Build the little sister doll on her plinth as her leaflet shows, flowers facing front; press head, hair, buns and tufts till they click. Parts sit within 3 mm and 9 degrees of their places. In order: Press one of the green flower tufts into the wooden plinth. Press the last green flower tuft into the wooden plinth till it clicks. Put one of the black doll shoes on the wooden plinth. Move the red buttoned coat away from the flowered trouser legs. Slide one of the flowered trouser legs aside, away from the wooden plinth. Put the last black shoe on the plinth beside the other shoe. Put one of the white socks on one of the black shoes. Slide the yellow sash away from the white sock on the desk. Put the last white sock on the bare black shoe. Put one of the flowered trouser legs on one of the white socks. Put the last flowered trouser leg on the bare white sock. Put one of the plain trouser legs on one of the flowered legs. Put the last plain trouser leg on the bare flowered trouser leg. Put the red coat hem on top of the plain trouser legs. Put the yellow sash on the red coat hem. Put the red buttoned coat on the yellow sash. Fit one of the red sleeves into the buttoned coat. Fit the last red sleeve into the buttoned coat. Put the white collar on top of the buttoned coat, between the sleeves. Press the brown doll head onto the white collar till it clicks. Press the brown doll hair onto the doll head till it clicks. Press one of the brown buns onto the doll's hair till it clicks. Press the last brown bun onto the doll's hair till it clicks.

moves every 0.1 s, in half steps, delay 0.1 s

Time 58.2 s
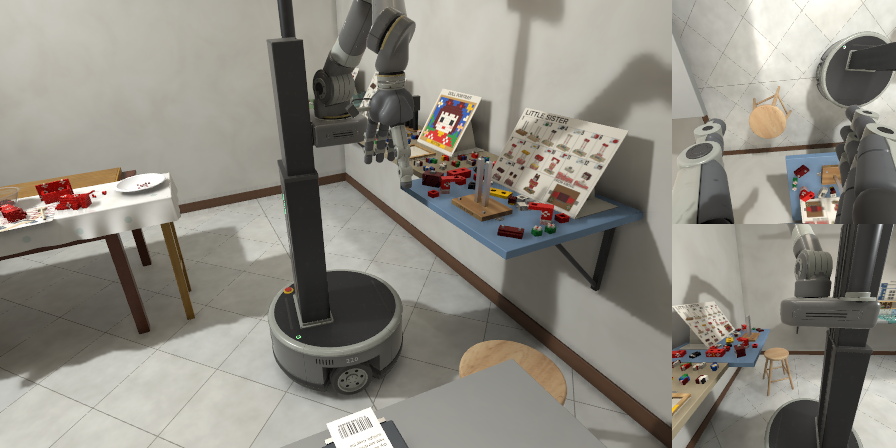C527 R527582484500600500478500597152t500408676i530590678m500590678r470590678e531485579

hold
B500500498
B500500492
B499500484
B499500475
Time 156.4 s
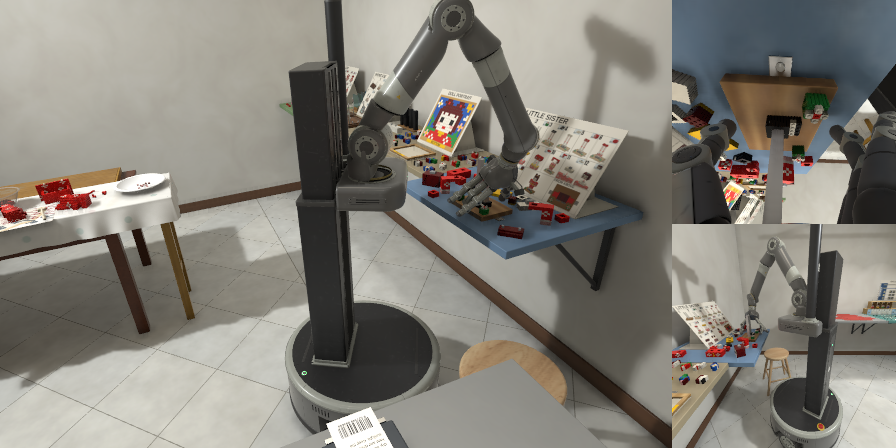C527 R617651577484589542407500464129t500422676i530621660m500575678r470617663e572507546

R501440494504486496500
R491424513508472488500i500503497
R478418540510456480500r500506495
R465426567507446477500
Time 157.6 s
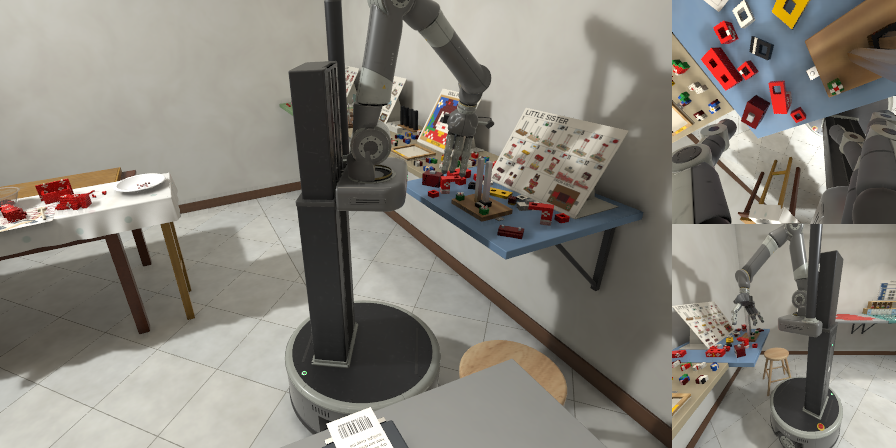C527 R596621617488596525485523404129t500422676i530616664m500575678r470623658e537493563

R495506573495436482500
R505510567496434485500i500505496
R513516560496434485500i500505496e562518515
R519520552498434486500i500504496
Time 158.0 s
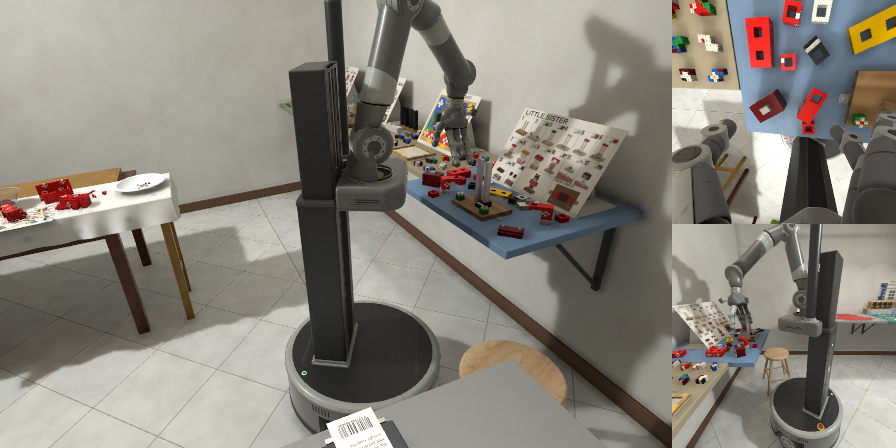C527 R595623633492599515536517408129t500422676i530620661m500575678r470624657e545495567

R526520546497434487500
R530522544496434489500i500504496
R533526541498434490500
R536528536498432490500
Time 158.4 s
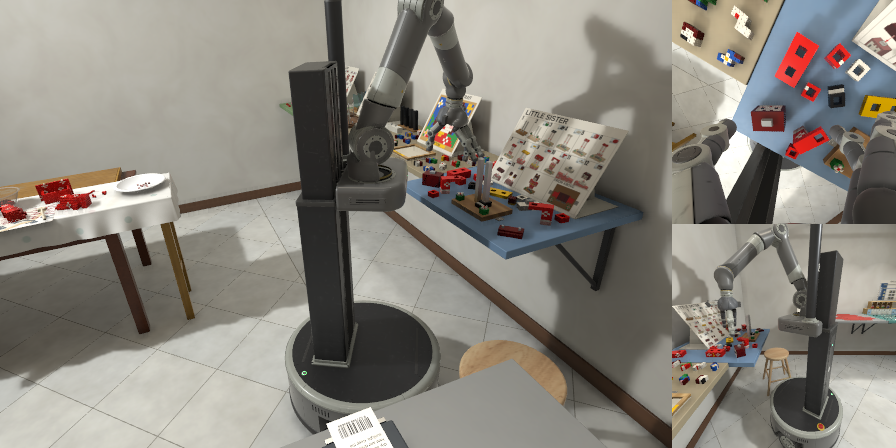C527 R601627644495600509579509439129t500422676i530621661m500575678r470625657e560500572

R537528534497432492500
R537528538497432492500
R538528536496434494500
R534528535496436494500
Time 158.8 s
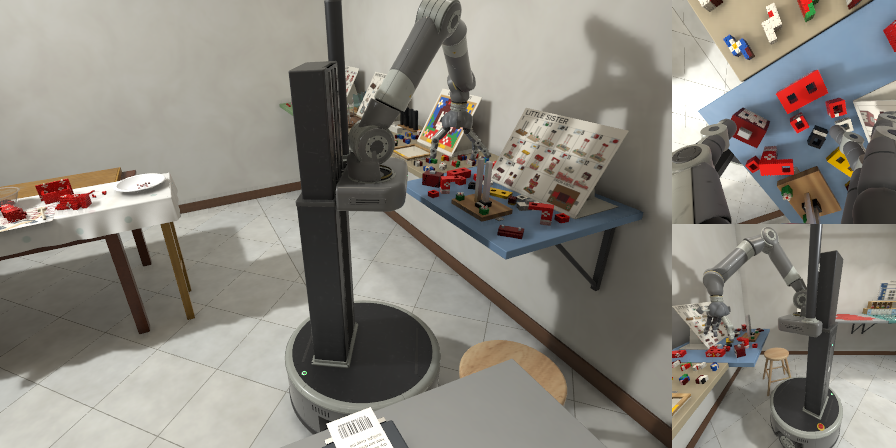C527 R609634652497600504599503487129t500422676i530621660m500575678r470625657e573509577

R534528535496438494500
R527528527496450496500
R515532514497472496500
R504526504501490498500i500505496
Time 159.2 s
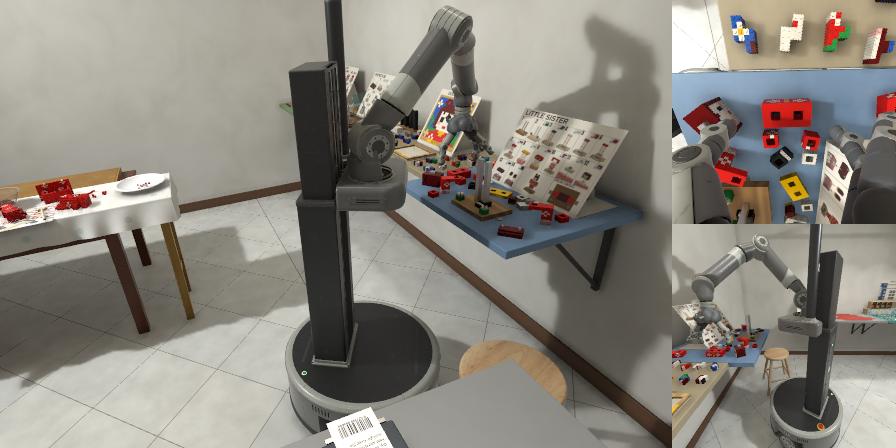C527 R616640659499600500595501533129t500422676i530621660m500575678r470625657e582517583

hold
R501500498i500503497
hold
hold
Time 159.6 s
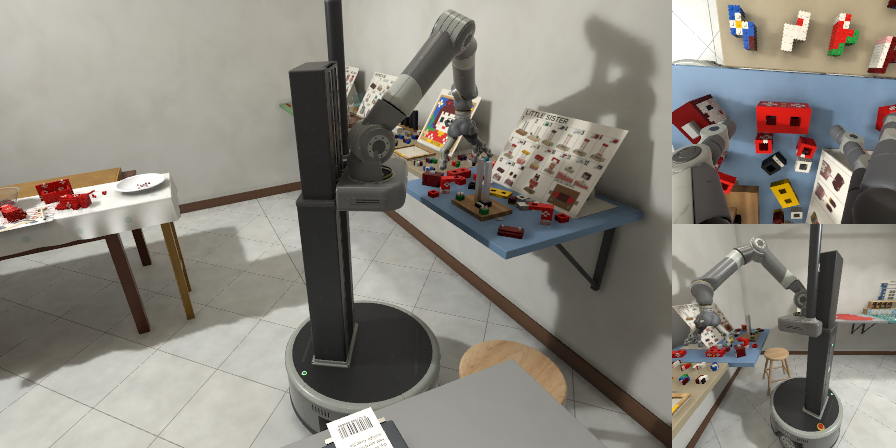C527 R617643660500600500593500537129t500422676i530625657m500575678r470625657e584519584

R500520500t500508500m500493500e513512502
R501540498t500512500m500489500
R501546498m500489500
R500536500t500507500m500489500
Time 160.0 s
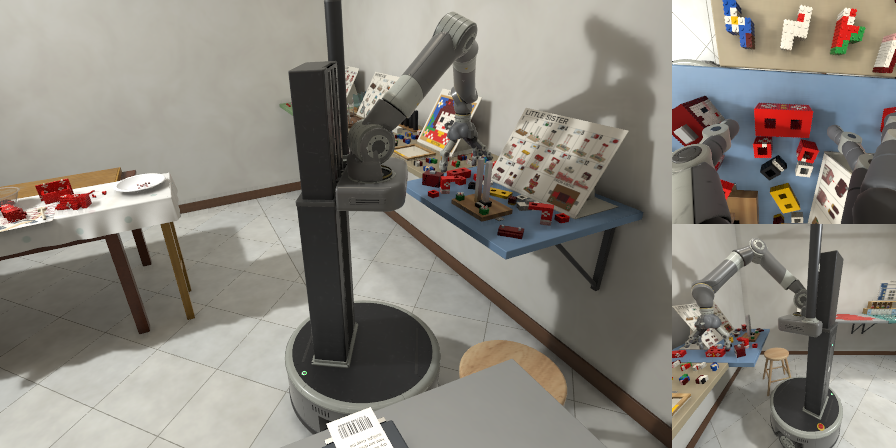C527 R617648660500600500593500537117t500428676i530625656m500569678r470625657e586522585

R498520499t500505500m500489500
R500508500t500505500m500489500
Rt500507500m500489500
Rt500509500m500495500
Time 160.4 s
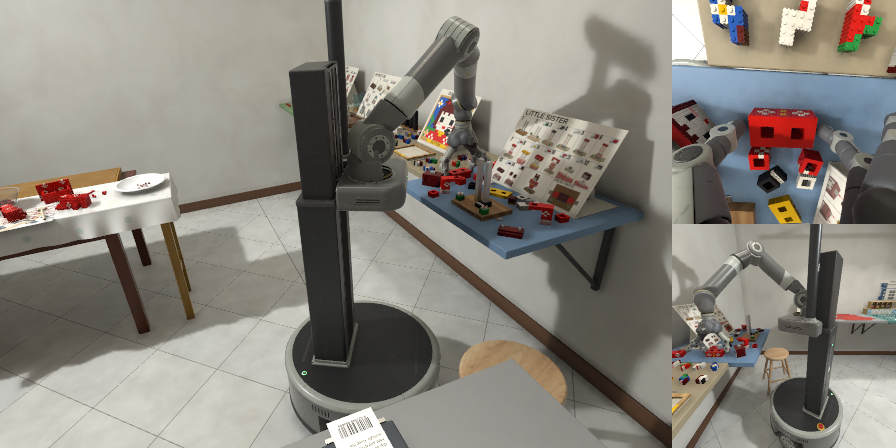C527 R617653660500600500593500537097t500435676i530625656m500555678r470625657e588524587

Rt500509500m500496500
Rt500509500
Rt500499500i500499501m500496500
Rt500504500i500494505m500485498r500495505
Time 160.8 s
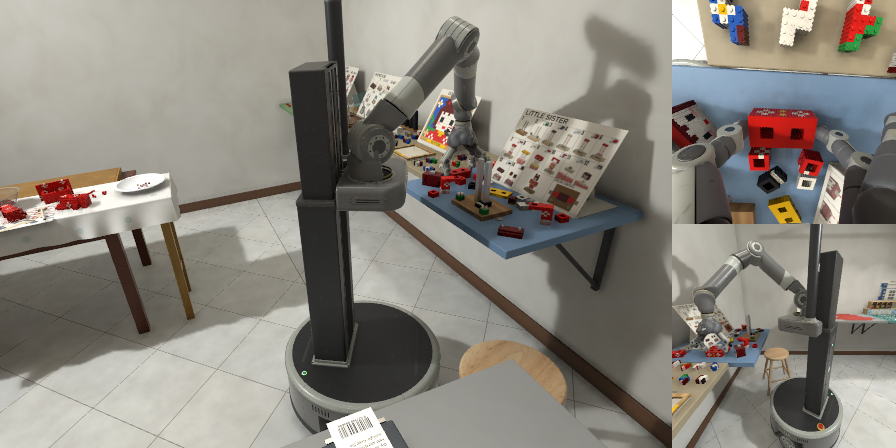C527 R617653660500600500593500537084t500443676i530625656m500551678r470625657e588524587

Rt500510499i500493506m500475496r500493506
Rt500514499i500493506m500475496r500493506
R500492500t500518498i500492506m500475495r500492506
R500480500i500492506r500492506
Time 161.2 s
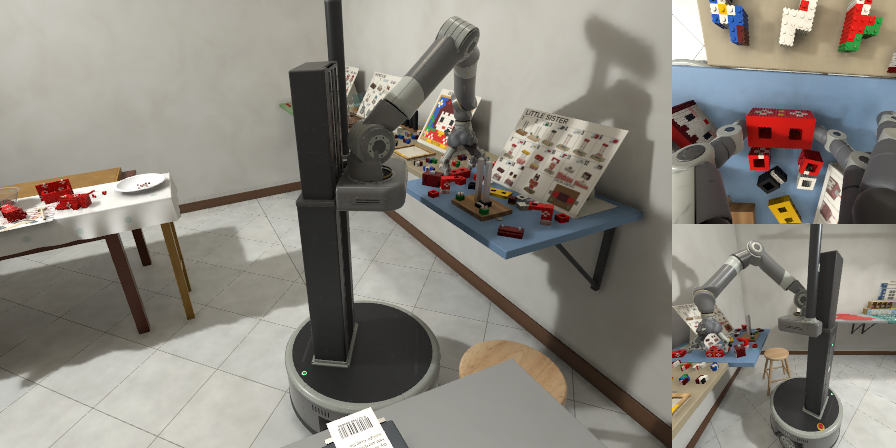C527 R617653660500600500593500537081t500442676i530619662m500547678r470619662e588524587

R497456501i500492506r500492506
R493440505t500517499i500492505m500474495r500492505
R474468525i500492505r500492505
R457508541497502501500i500492505r500493504
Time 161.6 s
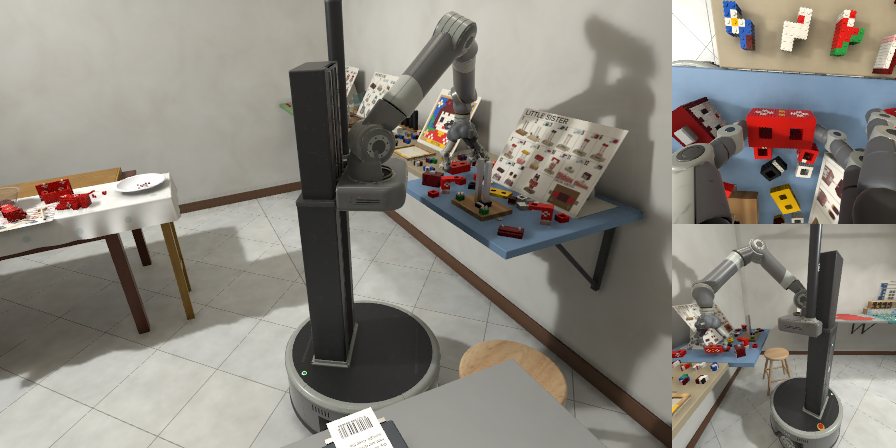C527 R616645660500600501593499537081t500443676i530609669m500547678r470609669e584520585

R468534533i500492504r500493504
R488536512500500500500
R501528498r500495502
R501522498i500496502
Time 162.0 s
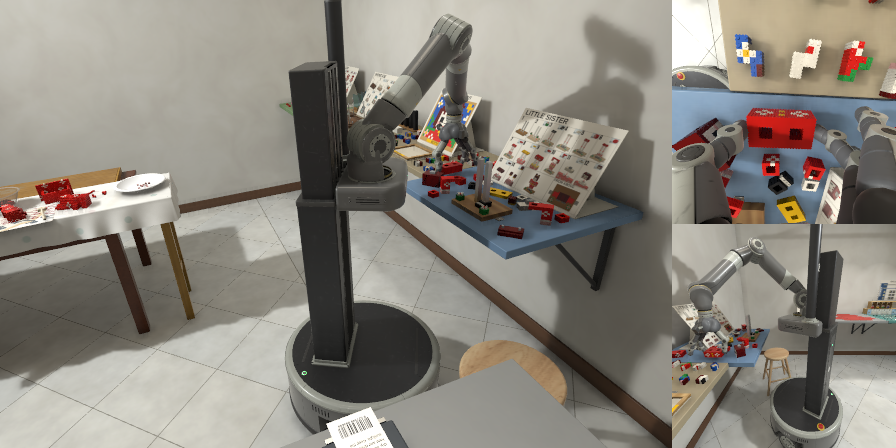C527 R610649667500600499593500536081t500443676i530599674m500547678r470601674e584522591

R499514502i500496502r500497501
R500508500r500496501
hold
hold
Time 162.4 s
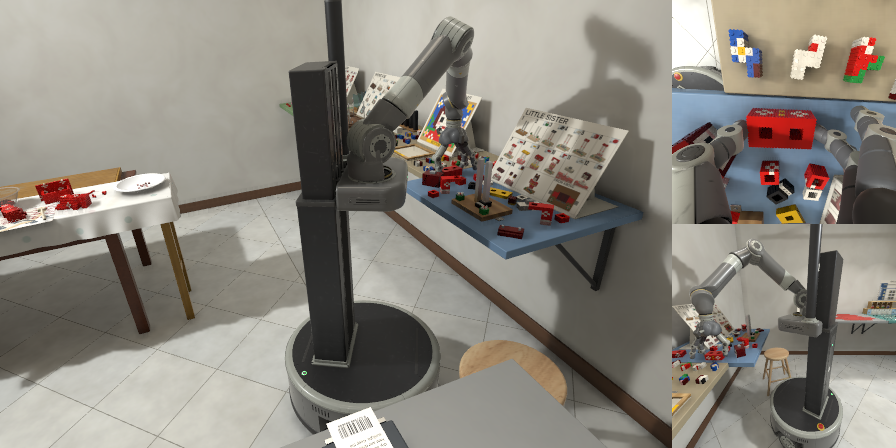C527 R610653667500600500593500536081t500443676i530595676m500547678r470596675e586524592

hold
hold
Rt500513499m500481497
Rt500504500m500493500
Rt500499500m500501500
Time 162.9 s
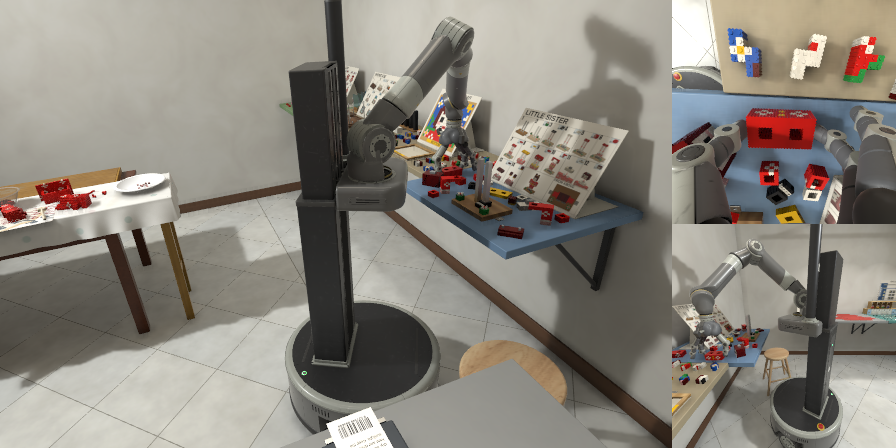C527 R610653666500600500593500536081t500442676i530595676m500547678r470594676e586524592

Rt500498500m500502500
Rt500497501m500503500
hold
Rt500497500i500504498m500503500r500504498
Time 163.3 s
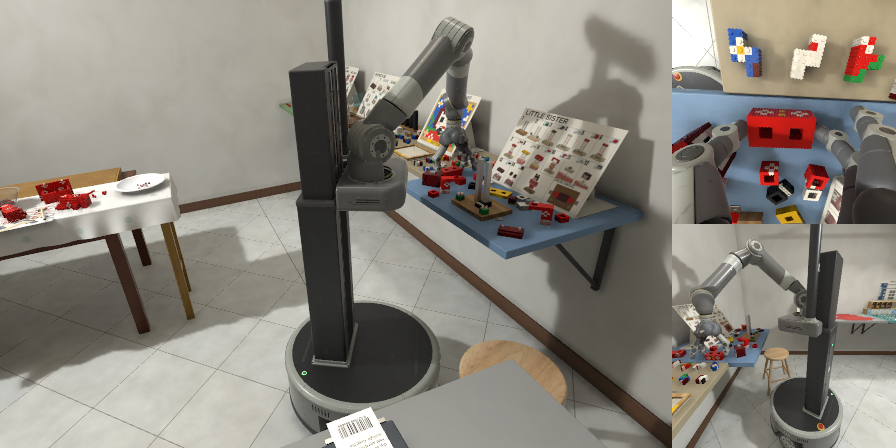C527 R610653666500600500593500536087t500440676i530595676m500550678r470594676e586524592

Rt500497500i500513493m500508500r500513494
Ri500517491m500509500r500520489
R500492500t500499500i500516490r500521487
R498482499t500501500i500515489r500516489e498494490
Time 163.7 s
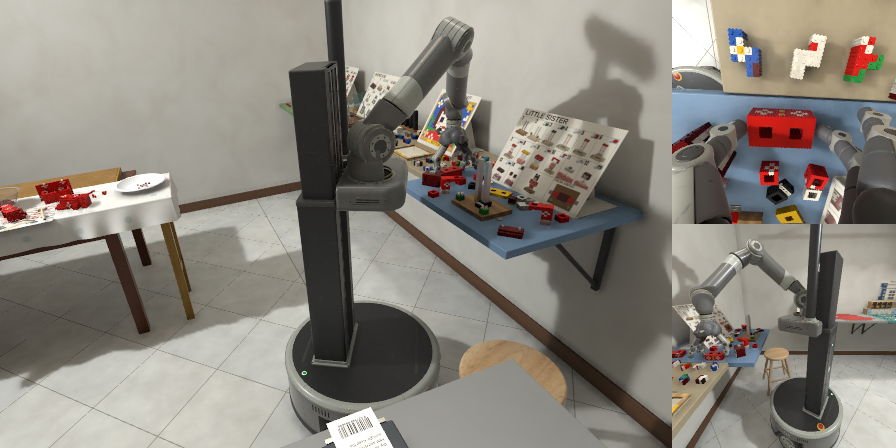C527 R610653666500600500593500536096t500437676i530606671m500557678r470606670e586524592

R498466499i500512490r500510492e494486486
R505454498500498500500t500502499i500509493r500506495e488482483
R532452489501484498500t500501499i500505496r500504497e497486474
R562456479503470499500
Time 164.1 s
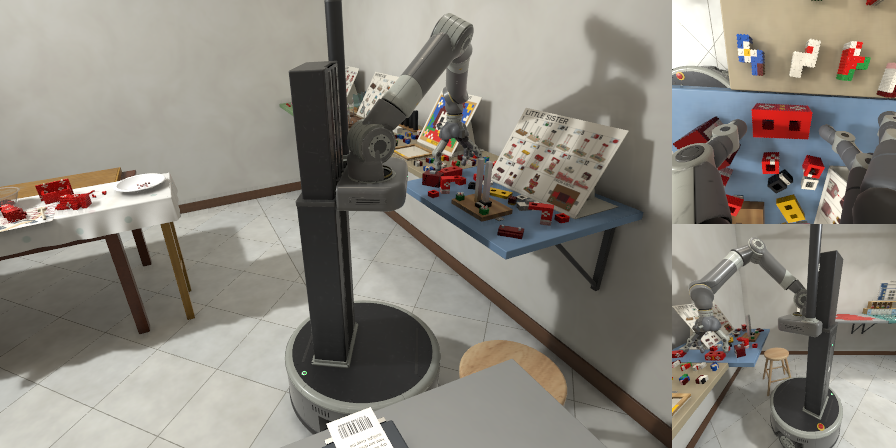C527 R611646666500600500593500537099t500437677i530622659m500560678r470622659e584521589

R587468474503460499500i500501499
R595480471501452498500
R595482471499452497500
R585484473501458498500
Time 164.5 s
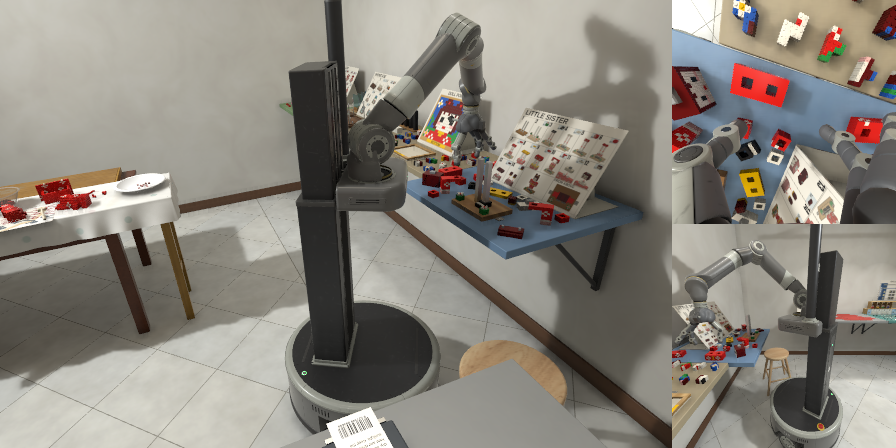C527 R628639661502600502578497562098t500438676i530624657m500560678r470625657e588522582

R555502483501474498500
R523520494499488497500
R504518500
hold
